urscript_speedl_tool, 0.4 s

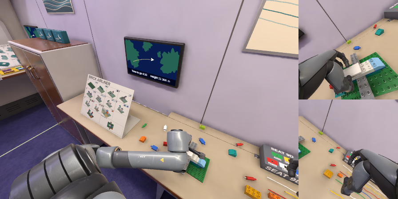R 429 412 145, 0 100 0, 57 0 82, 25, tips 17 18 107, 27 75 109, 6 44 75, -13 40 66. L 176 556 354, 7 100 -1, -46 2 -89, 14, tips 17 -25 108, 26 -66 110, 6 -45 64, -14 -43 56. Base. Head 45 35. Camera 1394, 0 57 82, 100 0 0

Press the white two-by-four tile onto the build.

speedl(in_tool([0.000, 0.000, 0.000, 0.00, 0.00, 0.00]), a=5) # right
rq_move(186) # right
set_thumb([0.000, 0.000, 0.000]) # right
set_index([0.000, 0.000, 0.000]) # right
set_middle([0.000, 0.000, 0.000]) # right
set_ring([0.000, 0.000, 0.000]) # right
speedl(in_tool([0.000, -0.003, 0.022, 0.00, 0.00, 0.00]), a=5) # left
rq_move(255) # left
set_thumb([0.002, -0.018, -0.005]) # left
set_index([0.000, 0.019, -0.010]) # left
set_middle([0.000, 0.000, 0.003]) # left
set_ring([0.000, 0.000, 0.000]) # left
set_base([0.000, 0.000, 0.000])
set_head([0.00, 0.00])
